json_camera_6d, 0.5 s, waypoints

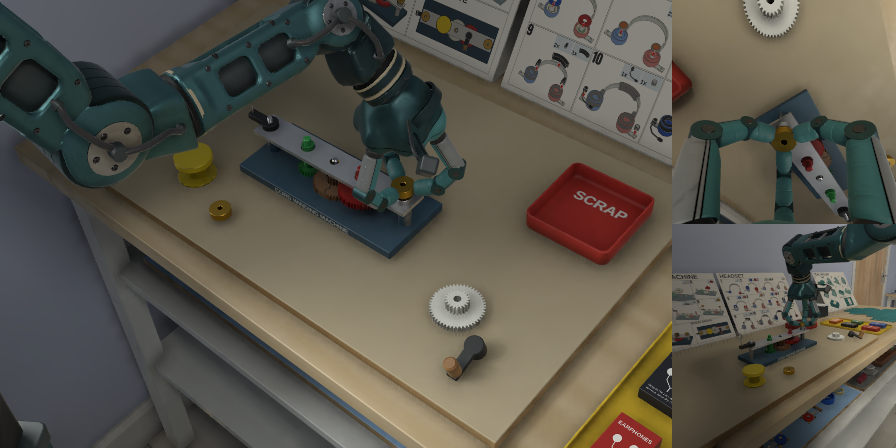R 77 -37 1153, 9 69 72, -97 -11 23, 22, tips 0 -20 135, 17 10 135, -16 9 135. Base. Camera 894, -9 -68 -72
{"arm": {"position": [0.077, -0.037, 1.153], "rotation": [-0.237, 0.718, -0.654, -0.968, -0.113, 0.226], "gripper": 0.022, "thumb": [0.000, -0.020, 0.135], "index": [0.017, 0.010, 0.135], "middle": [-0.016, 0.009, 0.135]}, "base": [0.000, 0.000, 0.000]}

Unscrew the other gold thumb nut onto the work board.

{"arm": {"position": [0.077, -0.036, 1.152], "rotation": [0.407, 0.636, -0.655, -0.908, 0.359, -0.216], "gripper": 0.007, "thumb": [0.000, -0.016, 0.133], "index": [0.011, 0.007, 0.132], "middle": [-0.012, 0.007, 0.132]}, "base": [0.000, 0.000, 0.000]}
